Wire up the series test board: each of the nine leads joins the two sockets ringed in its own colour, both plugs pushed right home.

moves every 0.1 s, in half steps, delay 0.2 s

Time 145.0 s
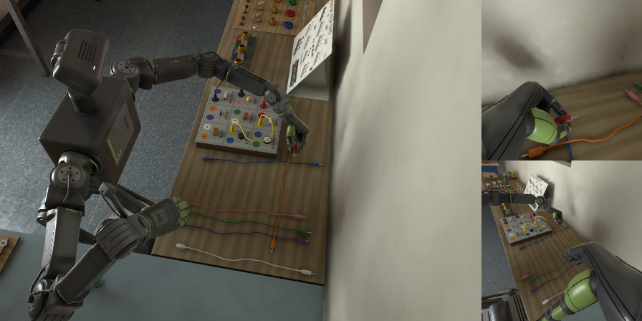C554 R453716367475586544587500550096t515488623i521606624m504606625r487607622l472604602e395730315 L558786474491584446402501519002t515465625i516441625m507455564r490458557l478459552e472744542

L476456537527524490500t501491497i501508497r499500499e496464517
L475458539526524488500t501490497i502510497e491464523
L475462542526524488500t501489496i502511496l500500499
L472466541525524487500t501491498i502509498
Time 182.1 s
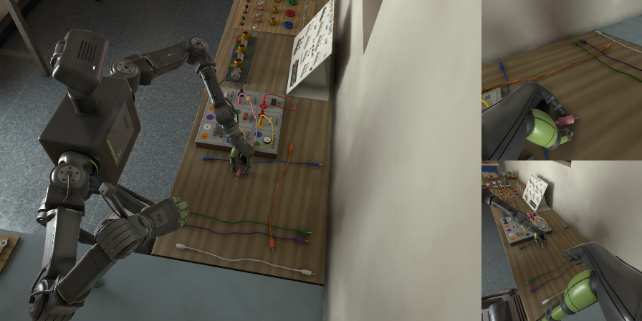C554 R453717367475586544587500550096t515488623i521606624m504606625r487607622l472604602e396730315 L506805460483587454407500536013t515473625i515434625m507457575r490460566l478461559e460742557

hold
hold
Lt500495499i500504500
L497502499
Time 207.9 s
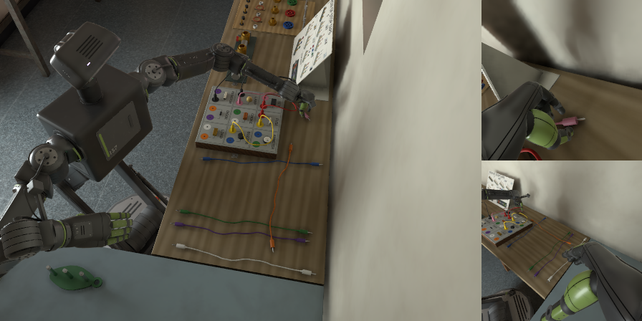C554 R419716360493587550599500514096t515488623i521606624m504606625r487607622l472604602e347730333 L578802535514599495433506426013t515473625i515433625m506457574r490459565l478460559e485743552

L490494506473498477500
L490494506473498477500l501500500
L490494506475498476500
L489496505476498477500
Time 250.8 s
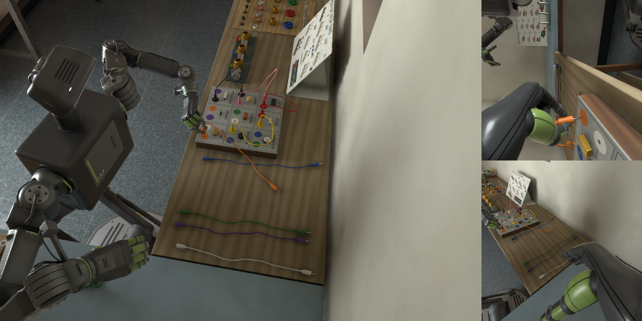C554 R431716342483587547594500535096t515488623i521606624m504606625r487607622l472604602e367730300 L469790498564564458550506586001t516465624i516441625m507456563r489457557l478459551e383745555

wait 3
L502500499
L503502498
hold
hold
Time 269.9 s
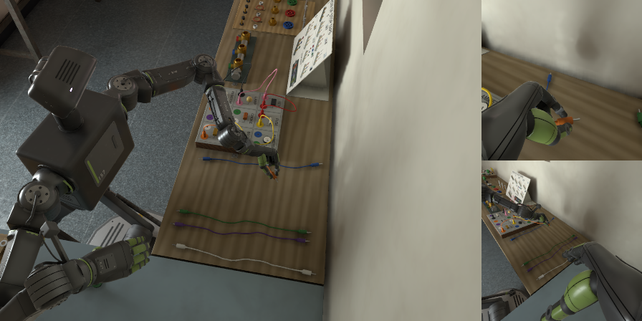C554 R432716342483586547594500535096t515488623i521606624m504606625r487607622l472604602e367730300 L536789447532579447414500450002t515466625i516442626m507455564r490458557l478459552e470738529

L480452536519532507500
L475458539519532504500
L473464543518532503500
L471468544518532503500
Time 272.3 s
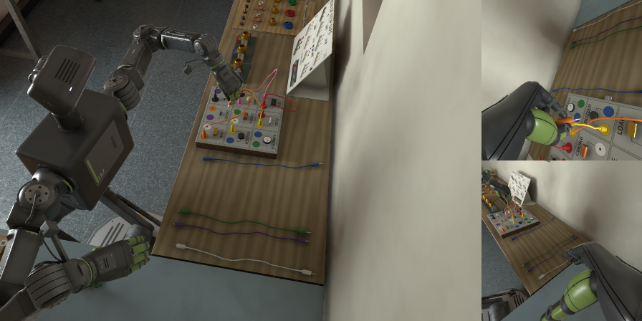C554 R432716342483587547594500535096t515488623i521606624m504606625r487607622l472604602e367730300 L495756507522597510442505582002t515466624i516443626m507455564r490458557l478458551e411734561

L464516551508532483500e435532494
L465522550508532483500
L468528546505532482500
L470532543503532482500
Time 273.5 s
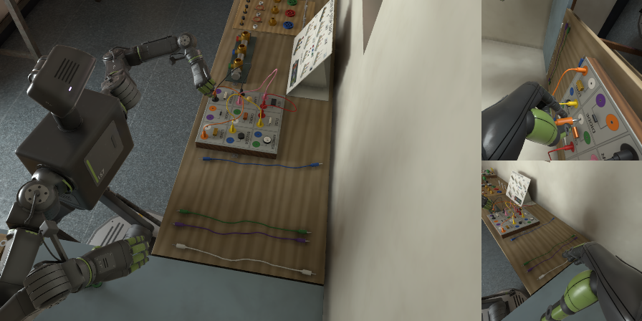C554 R431716342483587547594500535096t515488623i521606624m504606625r487607622l472604602e367730300 L477776533561578488510507599002t514466624i516443626m507455564r490458557l478458551e383755553

L495538510498520489500m500500499
L497528507497514492500
L499514503500508496500
hold
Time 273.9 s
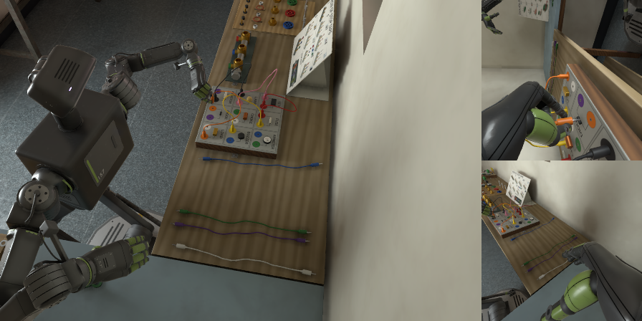C554 R431716342483587547594500535096t515488623i521606624m504606625r487607622l472604602e367730300 L475787536566571473530508595002t514466624i516443626m507455564r490458557l478458551e385760551

hold
hold
hold
hold
L502498499
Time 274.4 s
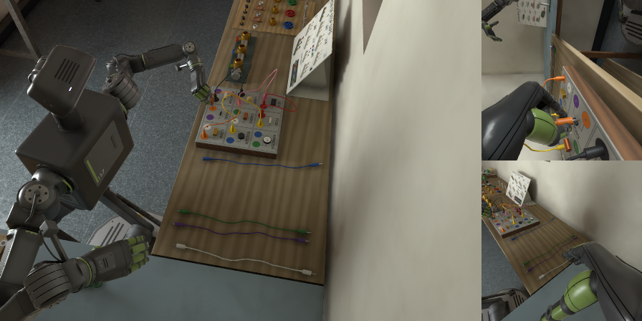C554 R431716342483587547594500535096t515488623i521606624m504606625r487607622l472604602e367730300 L475789536566569471534507594002t514466624i516443626m507455563r490458557l478458551e385761551

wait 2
L502500499t502492498
L501506502493500497500m500500501
L500512504489500493500t501493498i501508497l501501501
L499514503491500494500i501508498r500500501
L500510500495500496500i501507498m500501501
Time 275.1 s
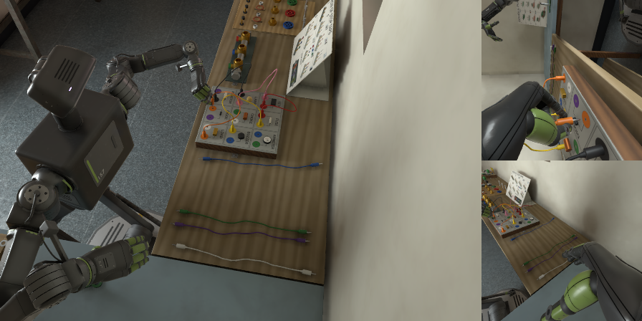C554 R431716342483587547594500535096t515488623i521606624m504606625r487607622l472604602e367730300 L475789536567568470534509594002t515466624i516443626m507455564r490458557l478458551e385762550

L502508499
L502506499l500500501
L502504499500500500500m499500501r500500501
L500502500
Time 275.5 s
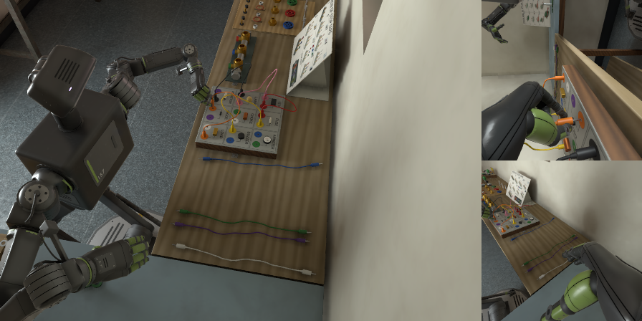C554 R431716342483587547594500535096t515488623i521606624m504606625r487607622l472604602e367730300 L475792536569564466534512593002t515467624i516443626m507456565r490458558l479459552e385764549

L502502499
L503502498
L502502499
L501502502
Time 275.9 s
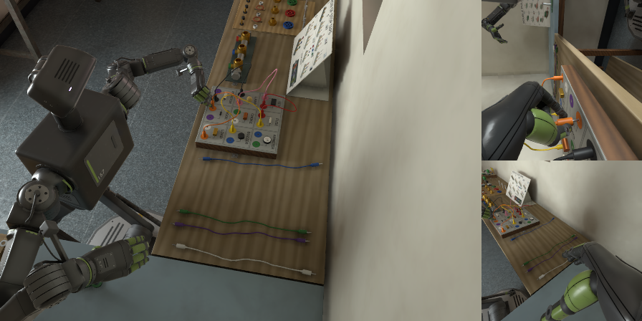C554 R431716342483587547594500535096t515488623i521606624m504606625r487607622l472604602e367730300 L475793536569564466534512593002t514467624i516443626m506456566r490458559l478459553e385764549

L499502503
L498500501t502491498i501509497
L499500498t503490498i502510497m500500499r500500499l500500499
L501502497t503489497i502511496m500499498r500500498
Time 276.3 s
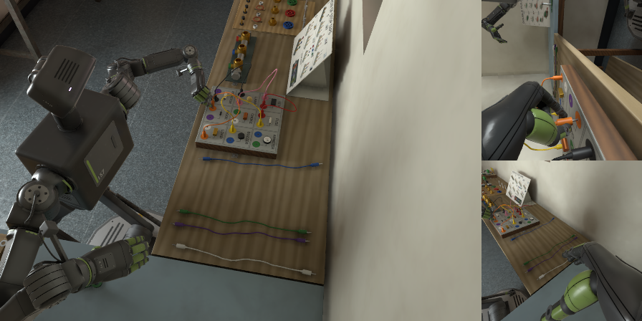C554 R431716342483587547594500535096t515488623i521606624m504606625r487607622l472604602e367730300 L475793536569564466534512593002t514467624i516443626m506456566r490458559l478459553e386764549

Lt502488496i502512495r500499498l500499498
Lt503487496i502513495m500500498
Lr500499499
hold
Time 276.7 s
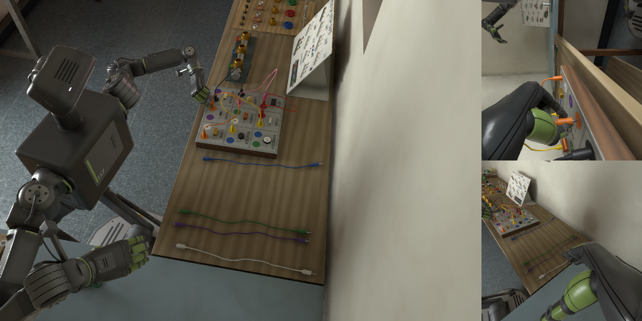C554 R431716342483587547594500535096t515488623i521606624m504606625r487607622l472604602e367730300 L475793536569564466534512593002t514466624i516444626m506455564r490458557l478459552e385764549

L502500499m500500499
hold
L502500499502500499500
L503502498511500495500t503486496
L503502498521500492500
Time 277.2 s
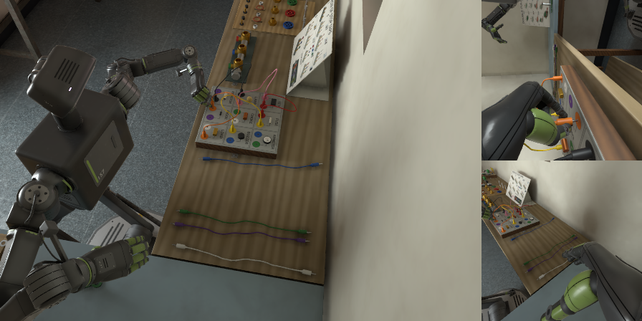C554 R431716342483587547594500535096t515488623i521606624m504606625r487607622l472604602e367730300 L475793536569564467534512593002t514466624i516444625m506455563r490457556l478458551e385764549

L502504499517500494500
L501506502
L501506502
hold
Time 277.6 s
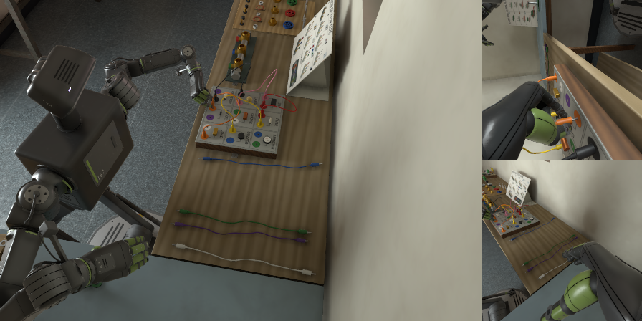C554 R431716342483587547594500535096t515488623i521606624m504606625r487607622l472604602e367730300 L475793536572564474534500594001t514466624i516443626m506455562r490457556l478458551e383764548

hold
L504506502
hold
L502508503
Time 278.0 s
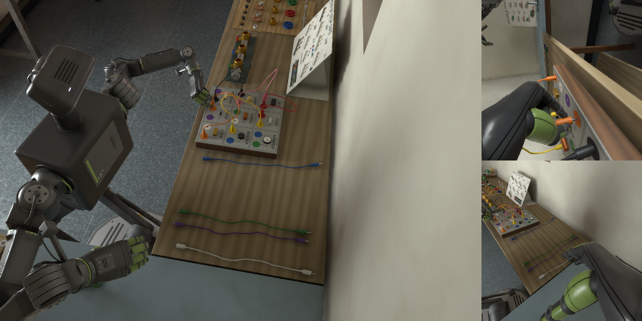C554 R431716342483587547594500535096t515488623i521606624m504606625r487607622l472604602e367730300 L475793536572564473534500594001t514466624i516443626m506455562r490457556l478458551e383764548

L502510503
hold
hold
hold
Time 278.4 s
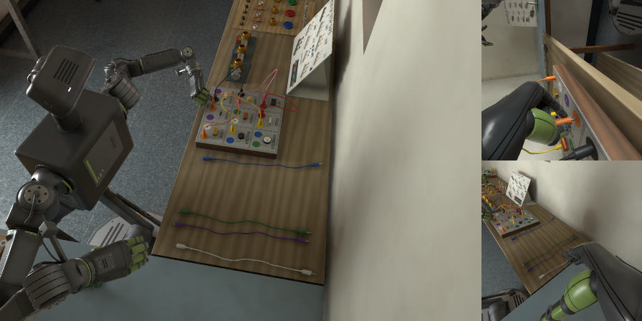C554 R431716342483587547594500535096t515488623i521606624m504606625r487607622l472604602e367730300 L475794536572564473535500594001t513465624i516443626m506455562r490457556l478458551e383764548

Lt505484495i503516494
Li503517494
L504508502t505484494
L504510502
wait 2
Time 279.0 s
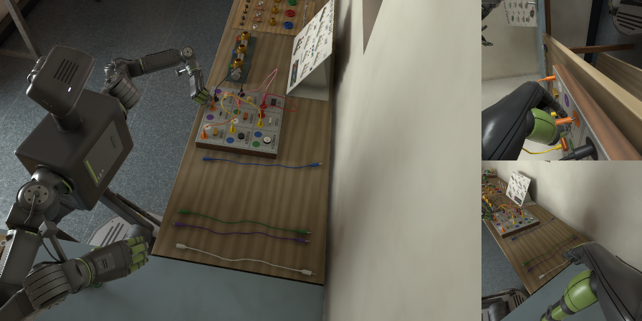C554 R431716342483587547594500535096t515488623i521606624m504606625r487607622l472604602e367730300 L475794536572564473535500594001t514465624i516443626m506455562r490457556l478458551e383764548

L501504502
L501504502
L503502501500500504500t502488496i502514495
L504496500506500517500t501496499i501505499
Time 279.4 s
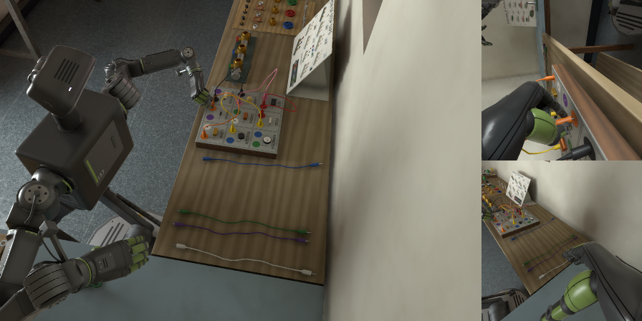C554 R431716342483587547594500535096t515488623i521606624m504606625r487607622l472604602e367730300 L475795537572564473535500594001t516465624i516443626m506455562r490457556l478458551e383764548

L508490497512500530500t500501500i500499500
L510484496514500536500t500503500i500497500
L511480495514498536500t499505500i499496500
L510476494512498535500
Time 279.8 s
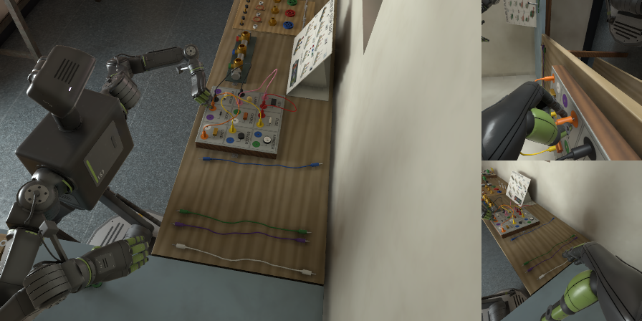C554 R431716342483587547594500535096t515488623i521606624m504606625r487607622l472604602e367730300 L476794537564573476535500594002t516466624i516441627m506455562r490457556l478458551e386760552

L510476494512500535500t500501500i500498500
L508480495514500536500t500499500i500498499m500501505r500502504l501502502
L507484496514500534500i500499499m500501504r500501504l500501503
L505490497508500521500m500501507r500502506l500502505
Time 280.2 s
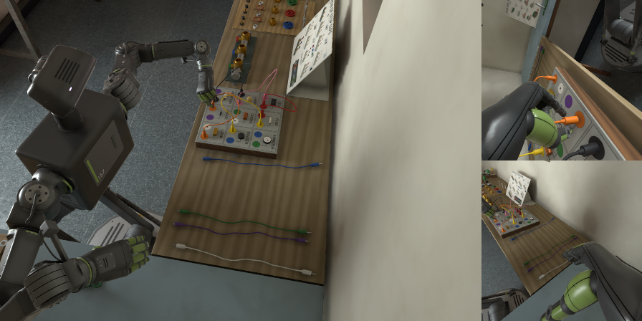C554 R431716342483587547594500535096t515488623i521606624m504606625r487607622l472604602e367730300 L477790536541590484534501594008t515470624i515438626m506455562r490457556l478458551e396749558

Lm500500504r500500504
Lm500500503l500500502
Lm500500502r500500502l501500502
Lm500500502
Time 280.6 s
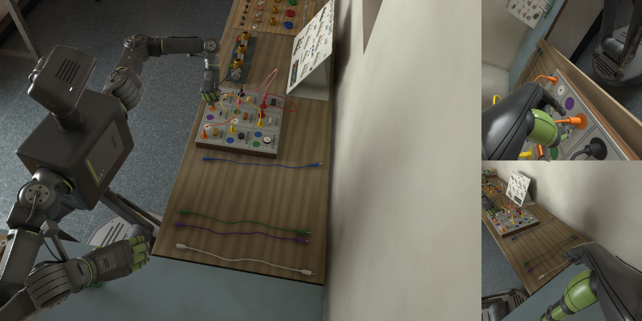C554 R432716342483587547594500535096t515488623i521606624m504606625r487607622l472604602e367730300 L477789536526596490534501594007t515469624i516437626m506457570r490459563l478461556e404743560

Lm500500502l500500502
L502498499501500502500t499496500i500505500m500500503r500501502l500500502
L503496501502500506500
L503496501503500508500t500496500i501506500
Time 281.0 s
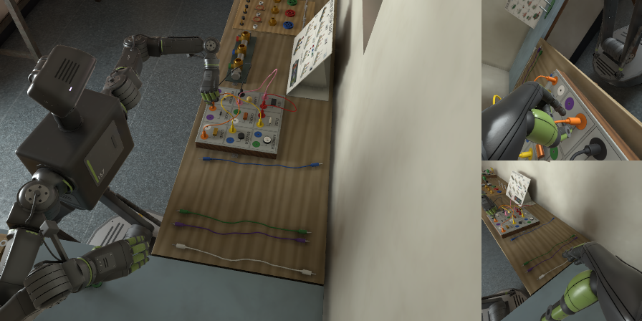C554 R431716342483587547594500535096t515488623i521606624m504606625r487607622l472604602e367730300 L477789536526596490534501594007t515469624i516437626m506457572r490459565l478460558e404743560

Lt500496500i500504500
Lt501497499i501505499
L499500498t500498500i500502500e499508498
L497506499t500495499i501507498r500500499l500500499
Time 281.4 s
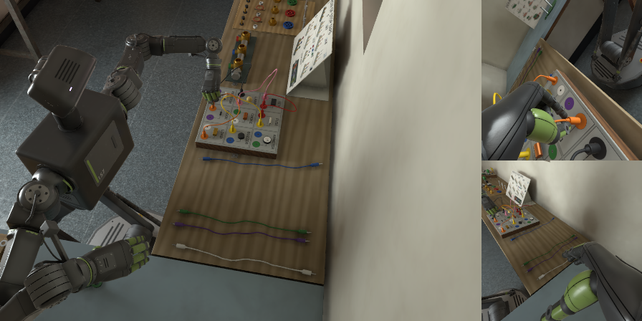C554 R432716342483587547594500535096t515488623i521606624m504606625r487607622l472604602e367730300 L478788536522597491534501594000t515463624i516443626m506457574r490460566l479461560e406742560

L497512499t501488496i502513495m500500497r500500497l500500497
L498516501t502484494i503517493l501500497
L498520501t502487496i502513495m500500497r500500497
L499524503t502489497i502512496m500500497r500500497l501499498
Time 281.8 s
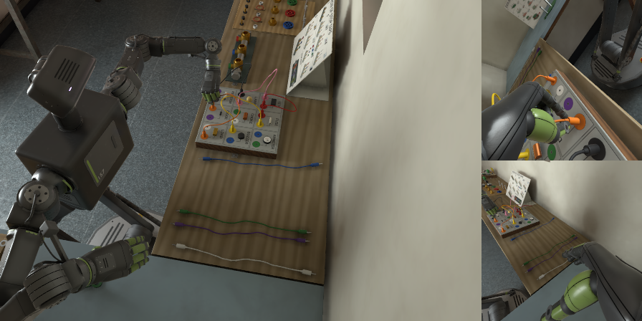C554 R431716342483587547594500535096t515488623i521606624m504606625r487607622l472604602e367730300 L477789536522597491534501594000t514462624i516446625m506457572r490460564l478460558e406743560

L500530504m500500497l500500498
L502534506t503490497i502510497m500500497r500500497l500500498
L502534506t503493498i501506498m500500497l500500498
L502528506m500500497r499499498l500499498
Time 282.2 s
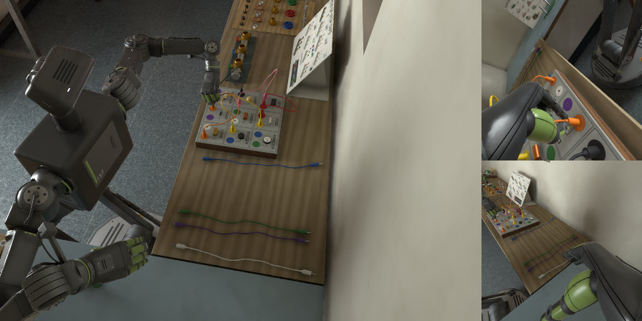C554 R431716341483586547594499535096t515488623i521606624m504606625r487607622l472604602e367730300 L477791535523597491534501594000t513463624i516447625m506457568r491460561l479460555e406743560

Lt503494499i501504499m500499498
Lm500499500r499498499
Lt503492498i501505498
Lt503493498r500499500
L502520506t503494499i500503499l500500501
L503508505t503501500i500496501m500501503r500501503
L503498505t503507500i499489501m500500504r500501504l501503503
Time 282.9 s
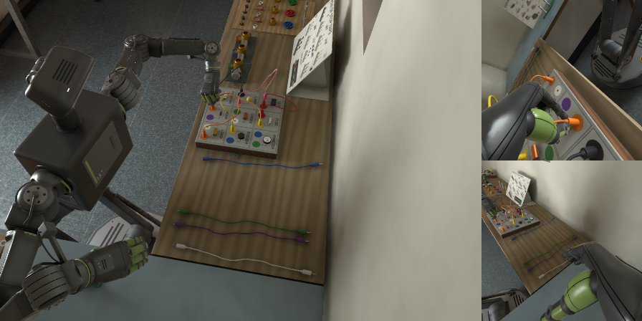C554 R431716342483587547594499535096t515488623i521606624m504606625r487607622l472604602e367730300 L477791535523597491534501594000t512464624i517447625m506456566r490458558l478459553e406743560

L502490503t502510500i498488500m500499504l501502505
L496478500i499488500m500499504r500500502
L485468502i499495500m500500502r500500502l500499503
L479456501502500503500m500500502r500500502l500500502
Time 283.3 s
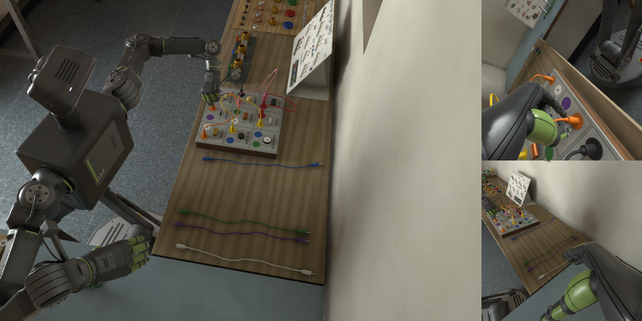C554 R432716342483587547594500535096t515488623i521606624m504606625r487607622l472604602e367730300 L477790536522597491534501594007t515469624i516438625m506456570r490459562l479461556e406742560

L482440497505496511500m500501501r500500502e503496501
L491424489507494519500
L501412478508492523500m500501501r500501501
L509418454508490528500r500501501e553454505
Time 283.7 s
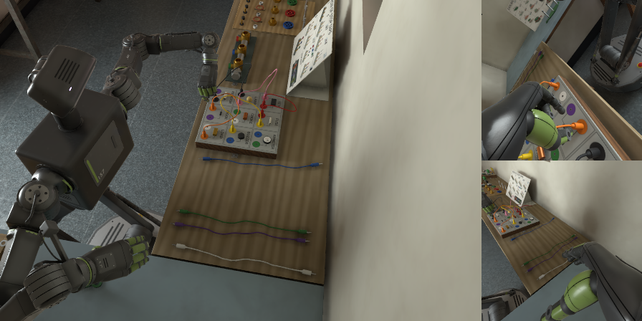C554 R431716342483587547594500535096t515488623i521606624m504606625r487607622l472604602e367730300 L473781537519598493533501595014t515473624i515433625m507456573r490459565l479461560e404742560

L513434428509490530500
L518456408508492531500
L520476400506492529500
L522494396506490529500
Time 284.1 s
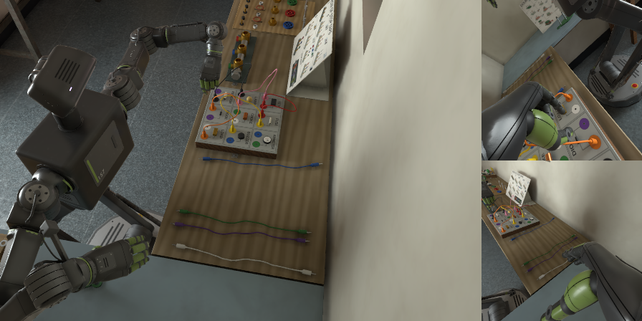C554 R431716342483587547594500535096t515488623i521606624m504606625r487607622l472604602e367730300 L474764528499600500526500597014t515474624i515433625m507457574r490460566l479461560e415734561

L520506397505490527500
L517518399505490527500
L515534403506490529500
L512554414504490528500
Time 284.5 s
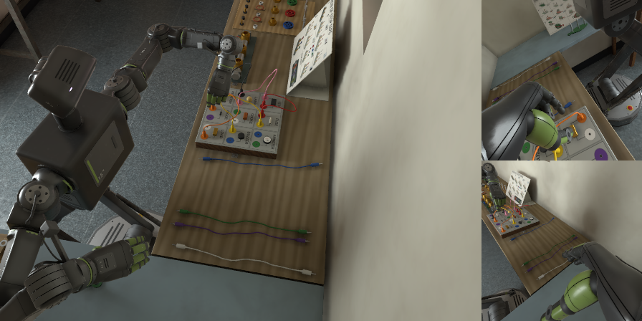C554 R432716342483587547594500535096t515488623i521606624m504606625r487607622l472604602e367730300 L478761506476597504520501598014t515474624i515433625m507457574r490460566l479461560e432728557

L511570427504490528500
L508582441503490527500
L503588456502490525500e553512464
L500586467502492525500e548514463
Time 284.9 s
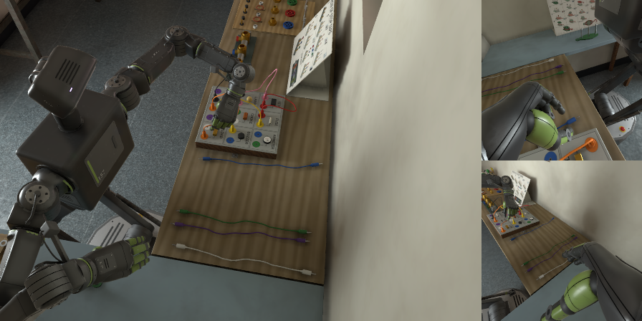C554 R432716342483587547594500535096t515488623i521606624m504606625r487607622l472604602e367730300 L480772486454589506513500599014t515474624i515433625m507457574r490460566l479461560e449726550

L498576478502492522500e540520465
L496568486502494518500e531524471
L496556490500494514500e524522475
L497544495500496512500
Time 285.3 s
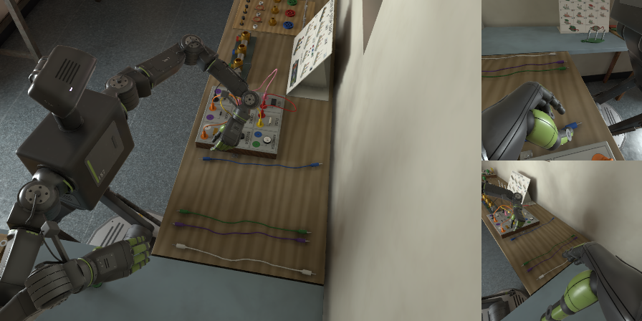C554 R432716342483586547594500535096t515488623i521606624m504606625r487607622l472604602e367730300 L480792477436577504506500600014t515474624i515433625m507457574r490460566l479461560e461731540

L498534497500496507500
L498522497500498504500
hold
hold
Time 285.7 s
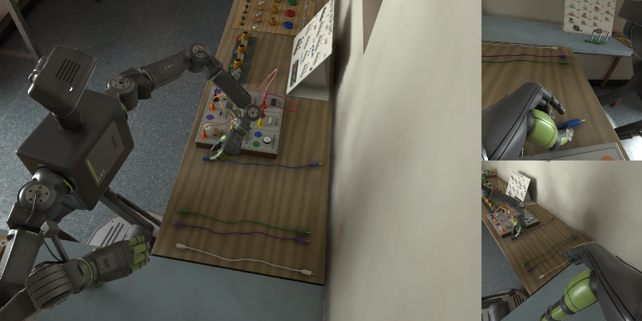C554 R432716342483587547594500535096t515488623i521606624m504606625r487607622l472604602e367730300 L480800476430571502503501600014t515474624i515433625m507457574r490460566l479461560e464734537

hold
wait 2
L497498502
hold
hold
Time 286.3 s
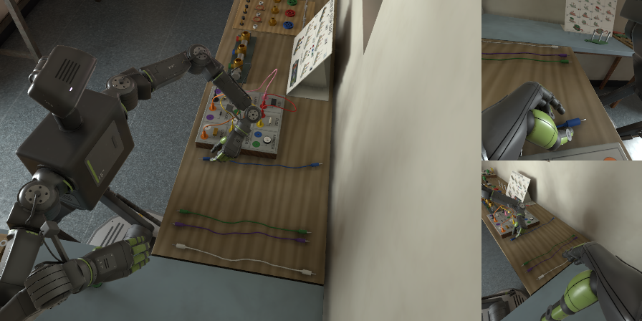C554 R432716342483586547594500535096t515488623i521606624m504606625r487607622l472604602e367730300 L480802476429571502503500600014t515474624i515433625m507457574r490460566l479461560e464735536

hold
L489504502500498500500
L479512501
L476518499499498498500
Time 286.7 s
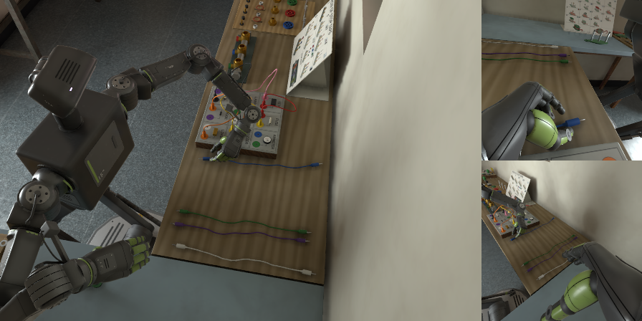C554 R432716342483586547594500535096t515488623i521606624m504606625r487607622l472604602e367730300 L479802476429571502503500600014t515474624i515433625m507457574r490460566l479461560e464735537

L477520498499498498500
L486518500
L491514501
L496506500
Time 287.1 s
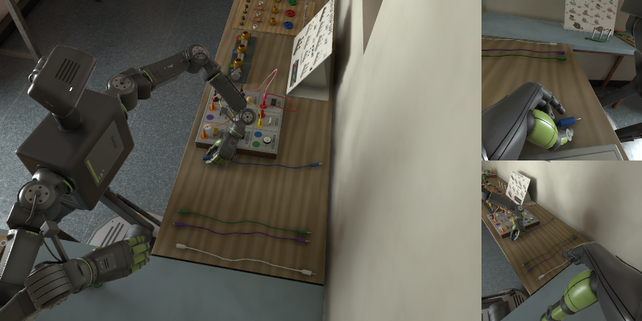C554 R432716342483587547594500535096t515488623i521606624m504606625r487607622l472604602e367730300 L475806476430571501501501600014t515474624i515433625m507457574r490460566l479461560e462736538

hold
Lt499499500
hold
Lt499495500i500504500
hold
L495502503t499495500i500505500
Lt499495500i500505500
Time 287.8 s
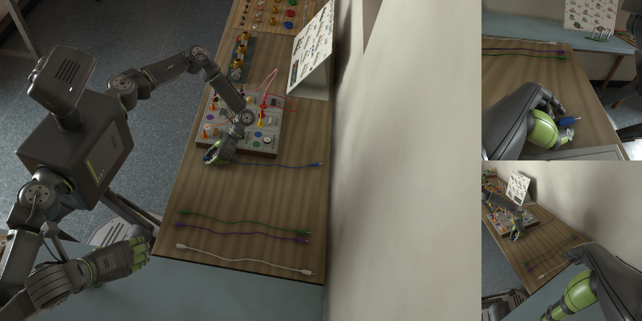C554 R432717342483586547594500535096t515488623i521606624m504606625r487607622l472604602e367730300 L475807475430571500501501600013t516473624i515434625m507457574r490460566l479461560e462736538

Lt499496500i501505500
Lt499495500i501506500
Lt499495500i501506500
L497502502t499499499i500502499
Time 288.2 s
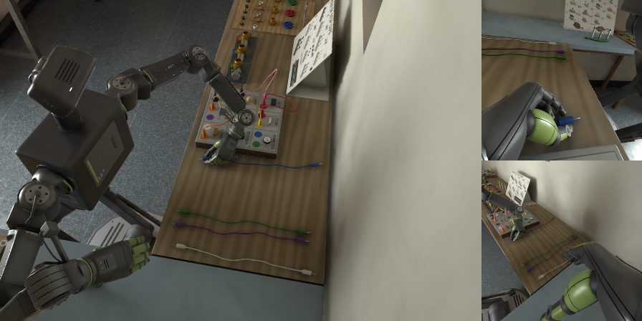C554 R432717342483586547594500535096t515488623i521606624m504606625r487607622l472604602e367730300 L474807475430571500501501600005t516467625i516438626m507457574r490460566l479461560e462736538

Lt499495498i500506498
L497500502t499491496i501510496m500500497r500500497l501499498
L497494502t500488496i502512496
L498490501m500500497r500500497l501500497
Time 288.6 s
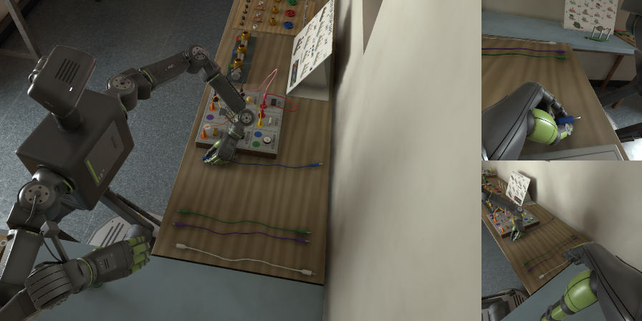C554 R432716342483586547594500535096t515488623i521606624m504606625r487607622l472604602e367730300 L474807475430571500501501600003t517466625i516441626m507457574r490460566l479461560e462736538

L500482500t500492498i501508498m500500497r500500497l501500497
L498476501t500495499i500504499m500500497r500500497
L498474501m500500497l500500498
L498482501t501495499i501505498m500500497r500499498l500499498
